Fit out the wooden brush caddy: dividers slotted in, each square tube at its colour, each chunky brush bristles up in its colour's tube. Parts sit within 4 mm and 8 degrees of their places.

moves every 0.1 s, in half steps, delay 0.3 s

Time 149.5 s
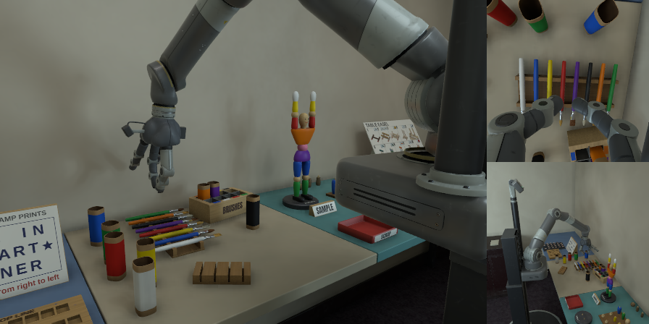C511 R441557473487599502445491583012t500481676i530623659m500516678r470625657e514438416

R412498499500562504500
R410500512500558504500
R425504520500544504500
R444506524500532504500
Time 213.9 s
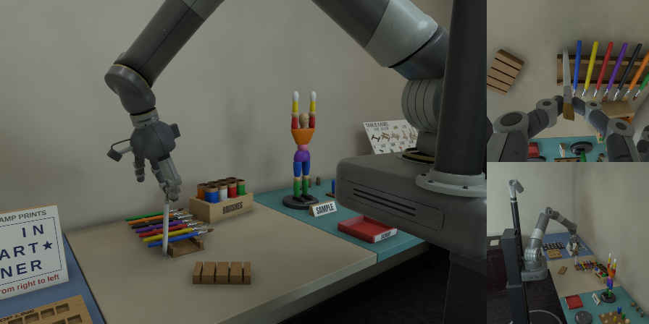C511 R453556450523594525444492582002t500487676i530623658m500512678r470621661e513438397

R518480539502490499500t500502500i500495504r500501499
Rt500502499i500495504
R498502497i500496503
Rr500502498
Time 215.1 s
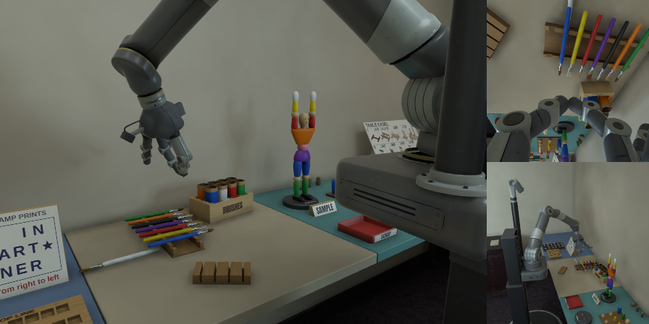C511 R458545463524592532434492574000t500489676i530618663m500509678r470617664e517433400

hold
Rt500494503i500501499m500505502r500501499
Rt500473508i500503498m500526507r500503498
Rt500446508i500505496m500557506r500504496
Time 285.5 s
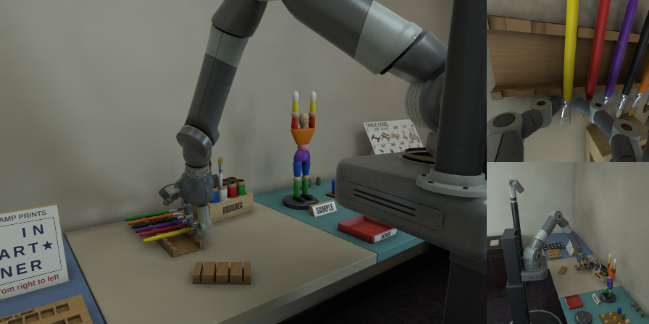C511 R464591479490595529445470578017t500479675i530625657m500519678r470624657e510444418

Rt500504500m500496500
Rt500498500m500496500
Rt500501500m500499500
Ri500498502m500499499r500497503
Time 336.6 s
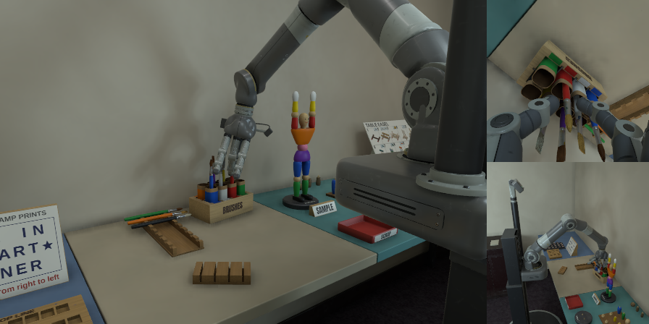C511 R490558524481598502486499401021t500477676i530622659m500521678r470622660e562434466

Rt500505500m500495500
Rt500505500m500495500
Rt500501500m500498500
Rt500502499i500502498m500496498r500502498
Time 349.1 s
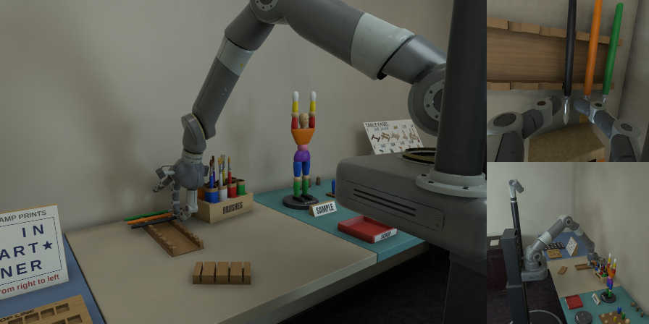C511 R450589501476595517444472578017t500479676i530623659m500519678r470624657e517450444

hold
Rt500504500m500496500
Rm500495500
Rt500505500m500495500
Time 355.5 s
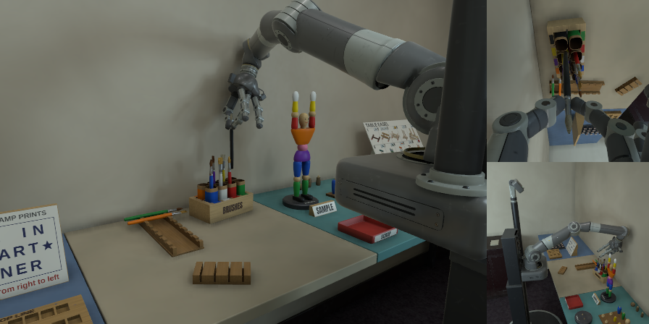C511 R489525542470590468557490419006t500484676i530610668m500513678r470610669e531459468

R500500500502500499500
hold
R500502500m500495498r500501499
R500516500502502499500i500501500
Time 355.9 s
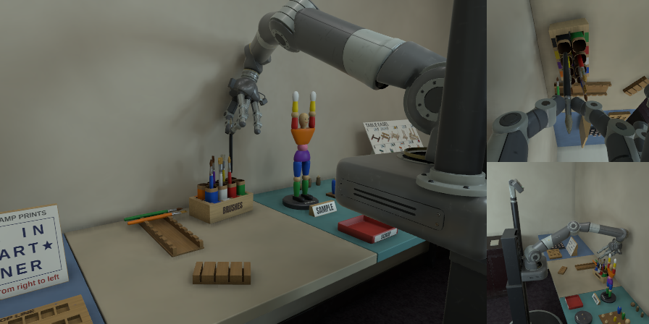C511 R489527542468590470554492416006t500484676i530610668m500513678r470610669e529459466

R501534497503504498500t500502499i500502499m500496499r500502498
R501550497503502498500i500503498r500503498
R500558500i500503497r500504497
R501564502i500504497m500496498r500504497
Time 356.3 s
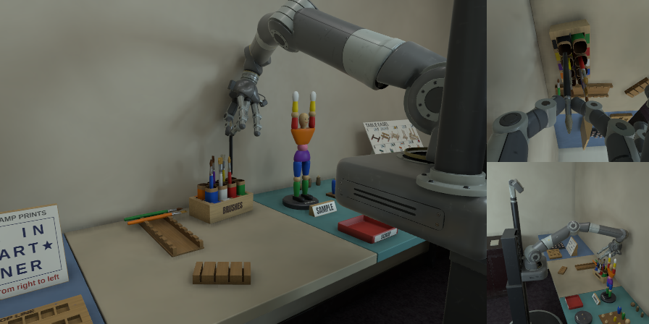C511 R489530542468590472553492416006t500484676i530611668m500513678r470610668e528459465

R501568502i500504497r500503498
R500566500r500503498
R500562500i500502499m500497499
R500546500i500502499e489524502
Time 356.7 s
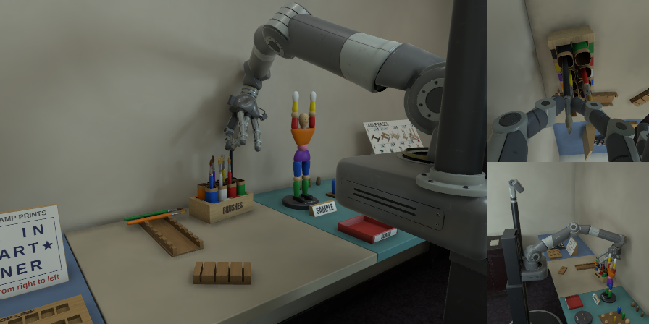C511 R489544542468591473553493415006t500484676i530614665m500513679r470615665e525462465

R500528500r500501499e491518501
R499516498i500501499
R502512499t500502499r500501499
R500508500r500501499
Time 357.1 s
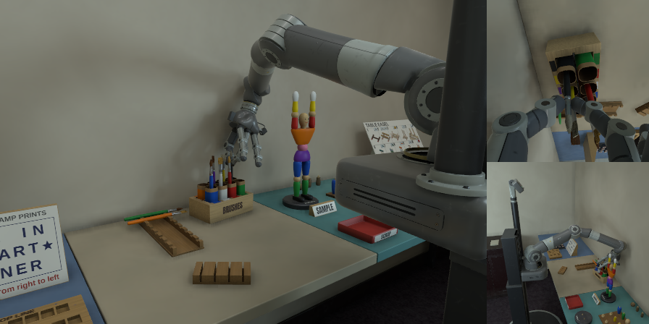C511 R489556542469591473553493415006t500484676i530618663m500514678r470617664e523469466

hold
R500500500
hold
Rm500497499
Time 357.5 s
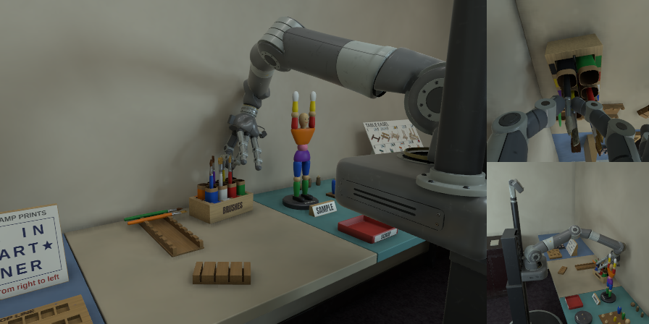C511 R489558542468591473553493415007t500484676i530618662m500514678r470618662e522470466

Rt500501500m500499500
Rt500499500m500501500
Rt500498500m500502500
Rt500496500m500503500
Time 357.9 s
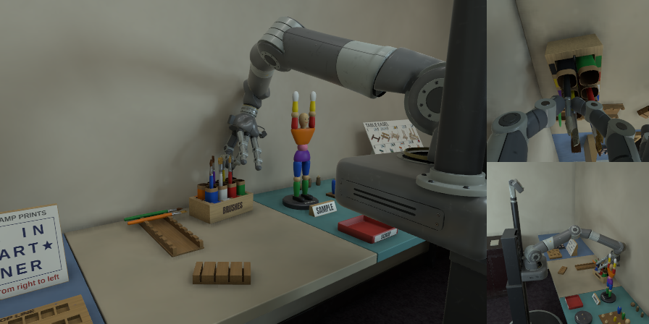C511 R489558542468591473553493415007t500484676i530618662m500514679r470618662e522470466

Rt500495500m500504500
Rt500493500i500503498m500507500r500503498
Ri500504496r500505496
Ri500504496
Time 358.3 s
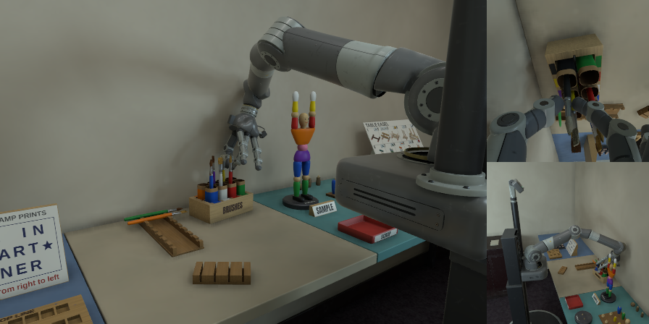C511 R489558542468591473553493415012t500481676i530618662m500516679r470618662e522470466

Ri500503497r500503497
Ri500503498m500500499r500502498
hold
R500498500r500501499
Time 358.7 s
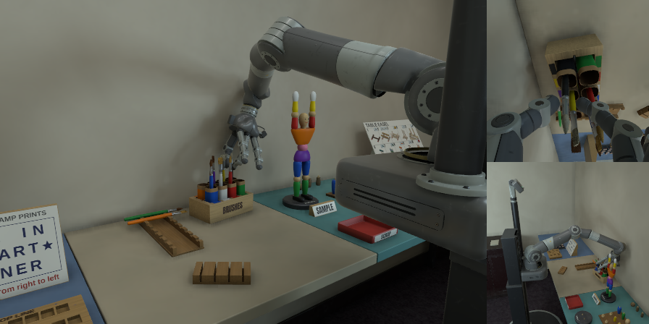C511 R489558542468591473553493415024t500476676i530622659m500522679r470623659e522470466

R500484500
R500468500
R502456499
R500450500
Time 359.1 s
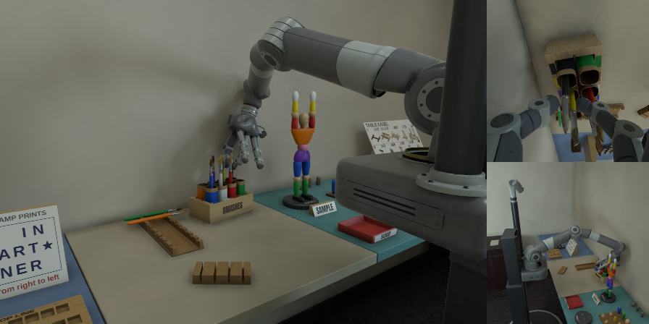C511 R489557542468591473553493415024t500475676i530625657m500522678r470624657e522470466

R500452500
R501460502
R500476500
hold
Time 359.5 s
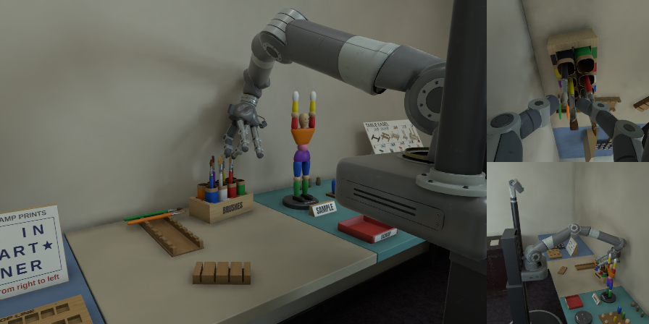C511 R489547542468591473553493415024t500475676i530625657m500522678r470624657e524466465

hold
R500500500
Rt500502499i500501499m500499500r500499501
Ri500498502r500498502
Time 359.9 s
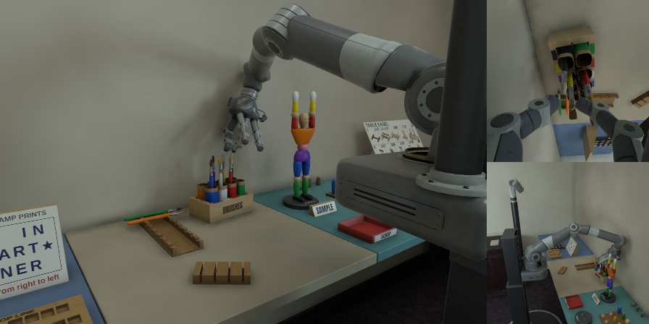C511 R489543542469591473553493415024t500475676i530625657m500522678r470624657e525463465

Rt500502500
Rm500499500r500498502
Ri500498502r500498502
Rr500498502
Ri500498502r500498502
Ri500498502r500498502
Rr500498502
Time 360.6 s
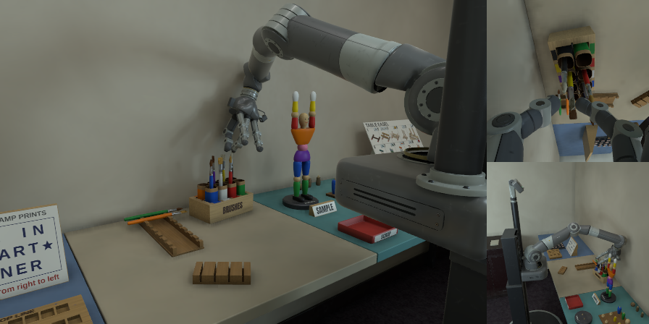C511 R489543542468591473553493415020t500477676i530622659m500521678r470622660e525463465

Ri500498502
Ri500498502r500498502
Rr500498502
Ri500498502
R500498500i500494505r500494504
R502478499i500495504r500497503
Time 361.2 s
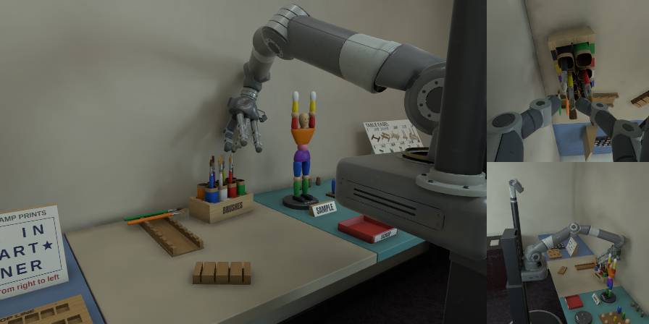C511 R489543542468591473553493415020t500477676i530619662m500521678r470619662e525463465

R501452494500498500500i500497502r500500501
R504418488499492498500i500498501
R503392479501484497500i500501499r500499501
R500378467501474494500i500503498r500501500
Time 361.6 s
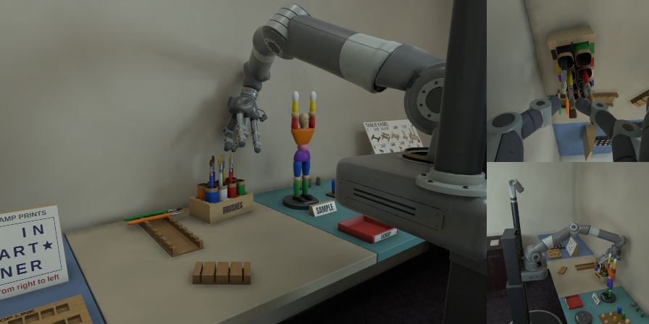C511 R489543542468591473553493415020t500477676i530614666m500521678r470612667e525462464

R496378453500464493500i500503498r500501499
R487396439502454492500r500501500
R478420429502448492500i500502499r500501499
R468452423502446492500i500501499r500501499
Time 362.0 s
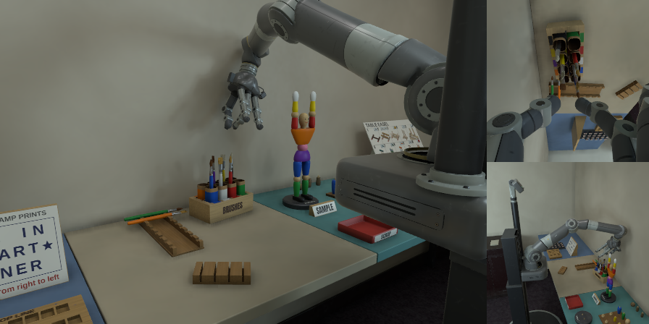C511 R490523539472592471560493420020t500477676i530609670m500521678r470612667e529453461

R463486427505446492500i500501499r500496503
R455518434505442492500i500503498r500494504
R452538440506438491500i500503498r500496503
R453552452509436492500r500500499
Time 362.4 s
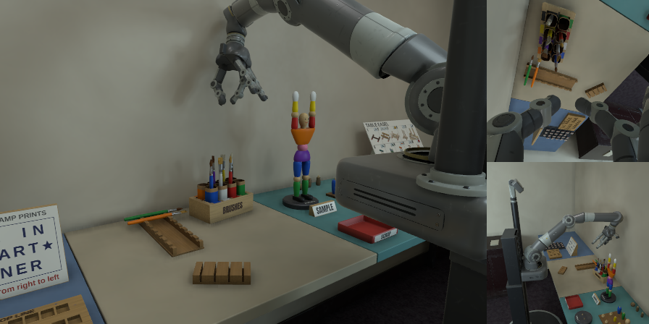C511 R486502523491594466586490449020t500478676i530611668m500521678r470613667e529445455

R455556460510434494500i500502499r500501499
R461556468509434496500r500502498
R462558474511436498500r500503498e467506452
R465558479512436500500r500503498
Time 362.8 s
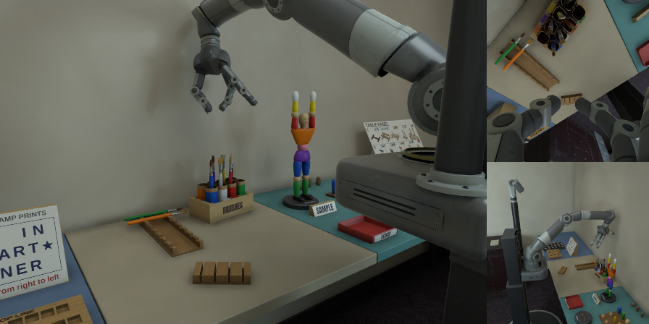C511 R477507511509595471598487487020t500478676i530612668m500521678r470609670e522445445

R468556483513436501500
R470556486513436501500
R474556488512436504500
R475558490512436507500
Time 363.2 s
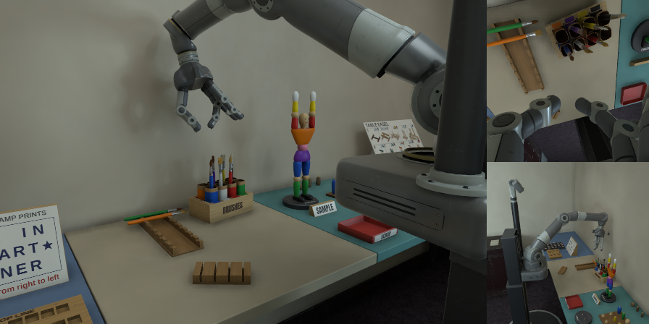C511 R469520505523597487592483535020t500478676i530612668m500521678r470605672e515446436

R477558493512436507500i500502498r500503498
R478558495510436508500
R479558497509436511500
R481558500508436512500i500503498
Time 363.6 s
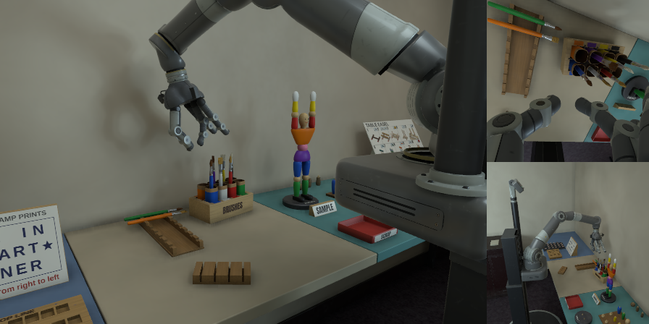C511 R462535502522597509559480578020t500478676i530612668m500521678r470605672e513443427

R482560502508436512500i500503498
R483566506506436513500
R485568507503436512500i500502498
R489570509501438513500
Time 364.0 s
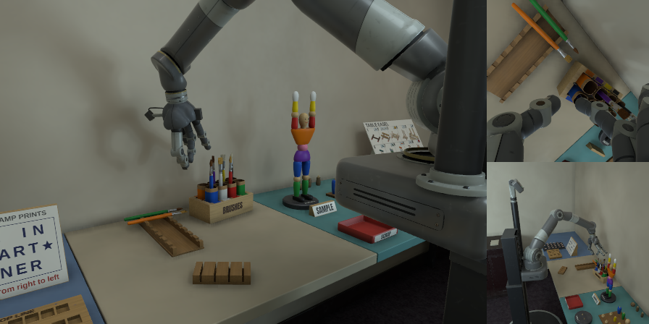C511 R456548501507597523516476596020t500478676i530608670m500521678r470605672e516439424

R490570511501442513500
R495558510500454512500i500503498
R498542508498468508500i500503498
R500522504499482506500i500503498
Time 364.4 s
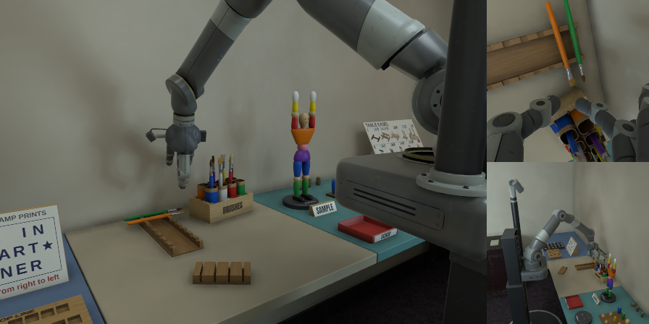C511 R452564502487596524470473591020t500478676i530608670m500521678r470605672e520438433

hold
hold
hold
hold
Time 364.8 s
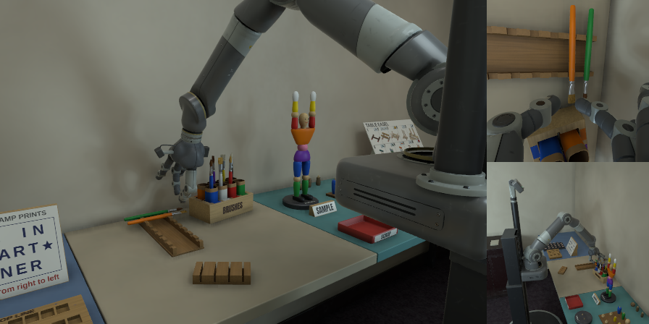C511 R450574504476595519448471580020t500478676i530607671m500521678r470605672e524441444

hold
hold
hold
hold
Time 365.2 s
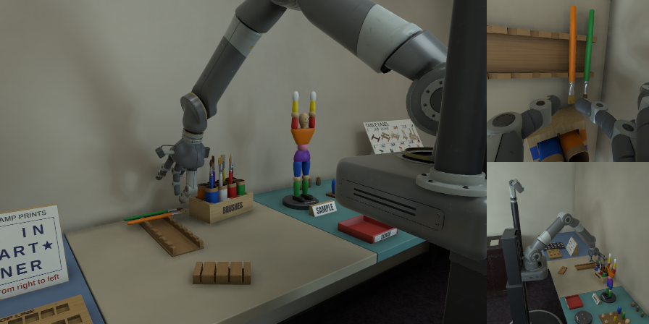C511 R451574504476595519448471580020t500478676i530607671m500521678r470605672e524441445

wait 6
R500506500500498500500i500505496r500506496
R500512500
R501516502500496500500i500506496r500506496
R500514500i500506496
R500514500498496501500r500502499
R500514500i500501499
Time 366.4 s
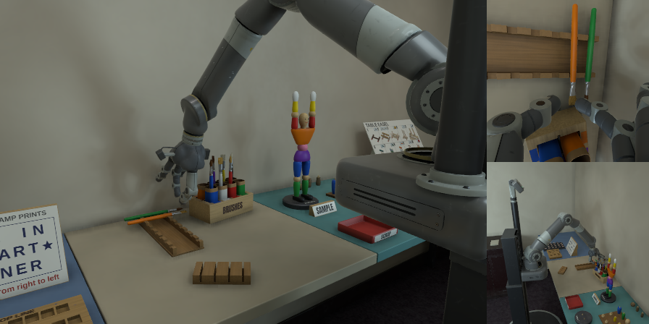C511 R451575504475595519447471580020t500478676i530606671m500521678r470609670e524442445

R503508501500498500500r500499501
R500502500i500498501r500498501
Ri500495503r500498501
R500500500i500494504r500503498
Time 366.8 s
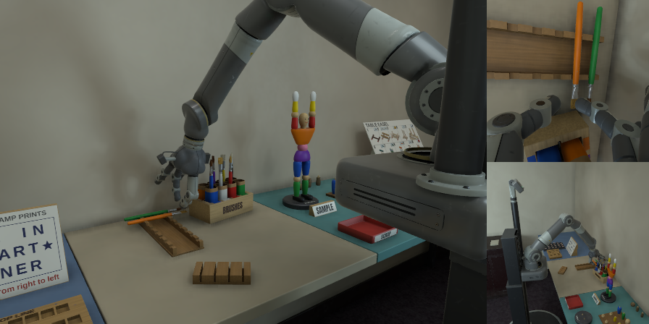C511 R451579504475595517445471579020t500478676i530611668m500521678r470611668e524444448

Ri500496502r500506496
Ri500494503r500504497
Ri500494503r500499501
Ri500493503r500496503
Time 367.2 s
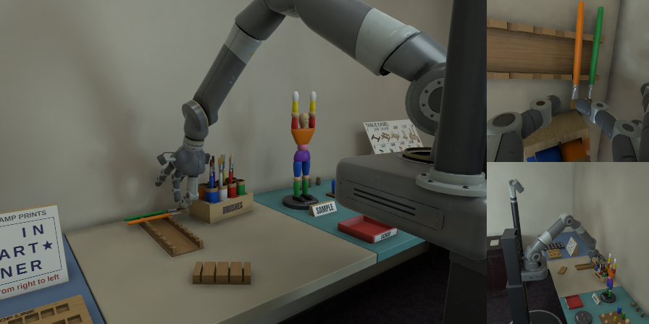C511 R451579504475595518445471578020t500478676i530607671m500521678r470606672e524444448

Ri500493503r500494504
Ri500494502r500497502
Ri500494502r500502499
Ri500494502
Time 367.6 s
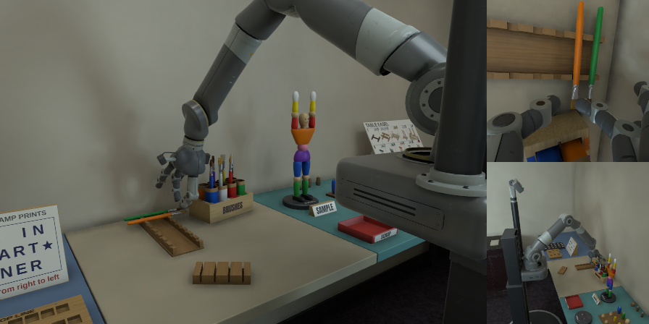C511 R451579504475595518445471578020t500478676i530598675m500521678r470608670e524444448

Ri500494502r500502498
Ri500494501r500499500
Ri500495501r500496502
Ri500495501r500493504
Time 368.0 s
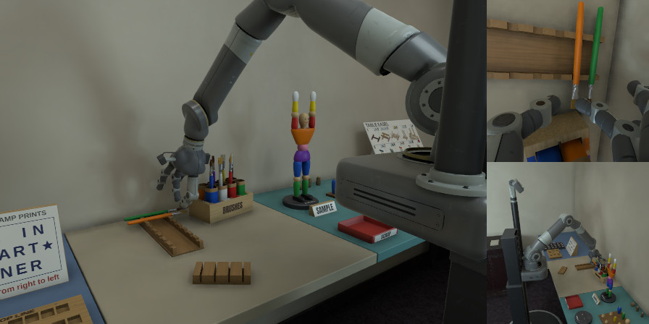C511 R451579504475595518445471578020t500478676i530591677m500521678r470607671e524444448

Ri500495501r500492504
Ri500499499r500496502
Ri500495500r500499500
Ri500495500r500495502
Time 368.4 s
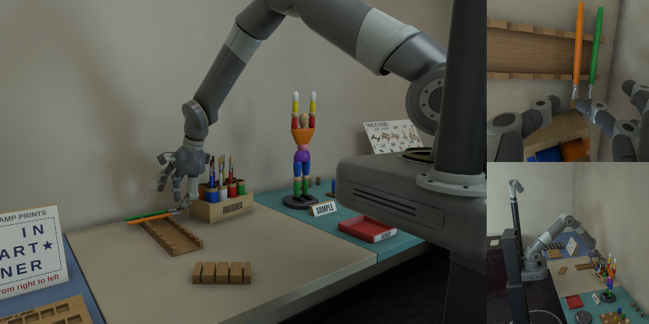C511 R451579504475595518445471578020t500478676i530584679m500521678r470602673e524444448

Ri500493501
Ri500493501r500494502
Ri500494500r500495501
Ri500495500r500495501
Ri500495500r500495501
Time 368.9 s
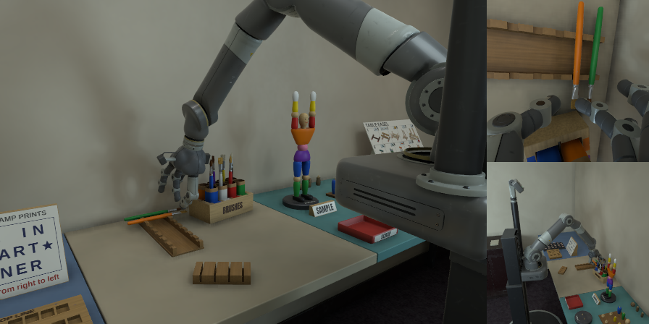C511 R451579504475595518445471578020t500478676i530577679m500521678r470596676e524444448

Ri500495499r500494501
Ri500495499r500494501
Ri500495499r500494501
Ri500496499r500494501
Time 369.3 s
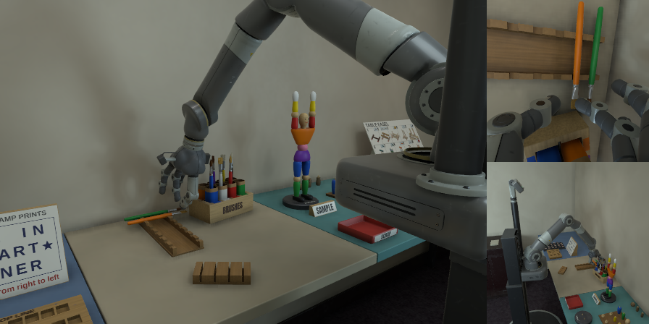C511 R451579504475595518445471578020t500477676i530570679m500521678r470589678e524444448

Rr500494501
Rt500502500i500499500m500498500r500497499
Rr500495500
Rr500495500
Rr500493500
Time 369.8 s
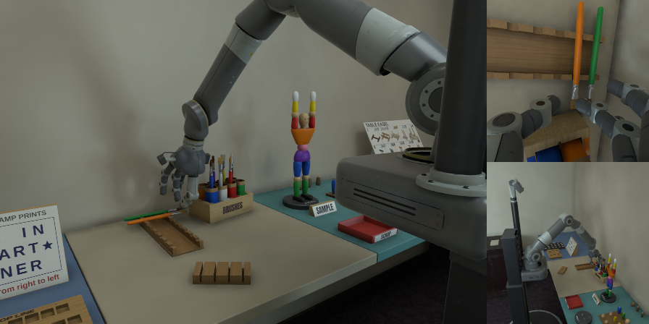C511 R451579504475595518445471578020t500478676i530562678m500521678r470578679e524444448

Rr500494500
Rr500494500
Rr500494500
Rr500495499
Rr500495499
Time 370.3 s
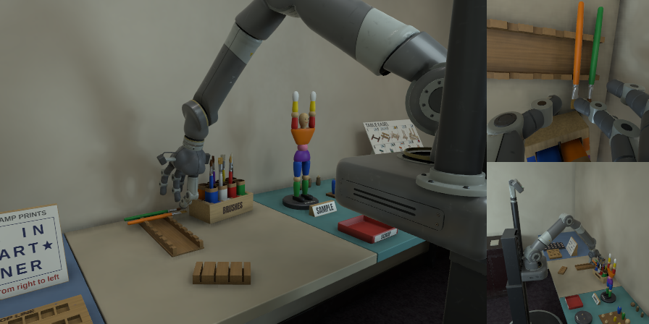C511 R451579504475595518445471578016t500479676i530562678m500519678r470571679e524444448

hold
hold
R493510507504500502500
R485522514508500505500
R482532516508500505500
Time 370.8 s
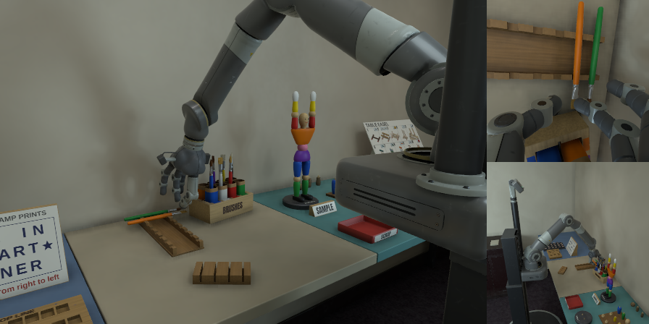C511 R451579504475595518445471578016t500479676i530562678m500519678r470563678e524444448

R484534515506500506500
R486532511
R489528509
R492524505
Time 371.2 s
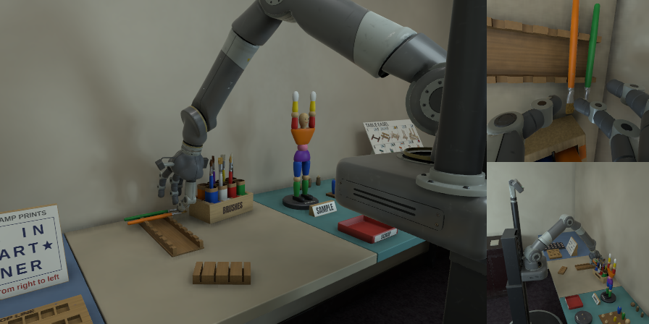C511 R448583506472594521446466577016t500479676i530562678m500519678r470562678e521448448

R495520503
R497512502
hold
hold
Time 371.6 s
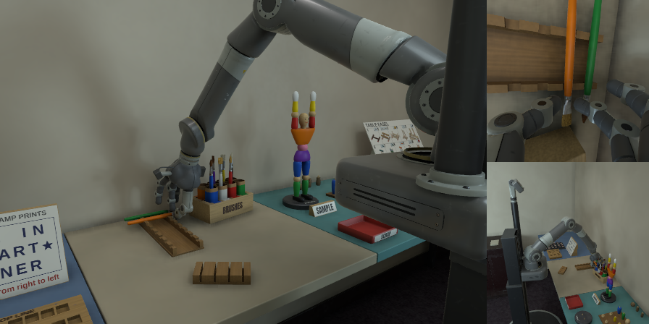C511 R445589509471593523446465577016t500479676i530562678m500519678r470562678e519453451

hold
hold
Rt500502500m500499500
hold
hold
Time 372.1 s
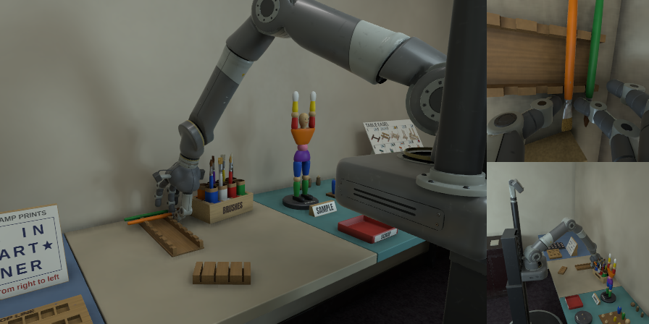C511 R445591509471593523446464576016t500479676i530562678m500519678r470562678e518455451

Rt500502500m500499500
Rm500499500
Rm500499500
Rt500502500m500499500
Rm500499500
Rm500499500
Rt500502500
hold
